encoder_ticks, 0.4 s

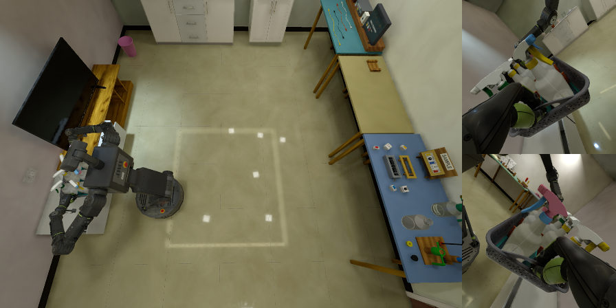R joints 42 42 -37 72 108 -86 -88, 482 -214 897, 2 33 -94, -15 93 32, 0, tips 15 43 123, 24 48 125, 6 45 122, -10 43 56, -22 42 51. L joints 71 61 -97 104 132 -30 -77, 427 139 897, 11 -31 -94, -13 94 -33, 0, tips 16 -48 122, 24 -52 125, 6 -48 124, -10 -43 56, -22 -42 51. Torso joints 460. Base. Camera -810 400 2482, -2 -38 -93, -100 0 2
2527,2522,1628,2862,3281,1075,1044,0,15,43,123,24,48,125,6,45,122,-10,43,56,-22,42,51,2853,2737,940,3230,3553,1702,1168,0,16,-48,122,24,-52,125,6,-48,124,-10,-43,56,-22,-42,51,460,0,0,2048

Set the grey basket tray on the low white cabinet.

2527,2524,1628,2865,3282,1074,1044,0,19,79,103,15,24,111,4,31,112,-10,43,56,-22,42,51,2855,2738,939,3233,3552,1702,1170,0,21,-85,97,18,-33,114,3,-30,111,-10,-43,55,-21,-41,51,460,103,31,2049
